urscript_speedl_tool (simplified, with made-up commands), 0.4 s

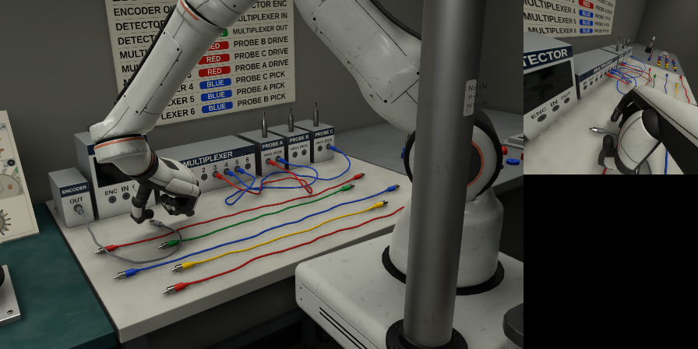R -248 444 990, -28 91 29, 72 0 70, 20, tips 24 37 154, 24 95 157, 9 62 106, -14 57 93, -30 56 84. Base. Camera 482, -2 34 94, 100 4 0

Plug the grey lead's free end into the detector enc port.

speedl(in_tool([0.023, 0.016, 0.070, 0.09, 0.00, -0.21]), a=5)
rq_move(236)
set_thumb([0.003, 0.017, 0.000])
set_index([0.002, -0.014, -0.001])
set_middle([0.000, 0.000, 0.000])
set_ring([0.000, 0.000, 0.000])
set_little([0.000, 0.000, 0.000])
set_base([0.000, 0.000, 0.000])
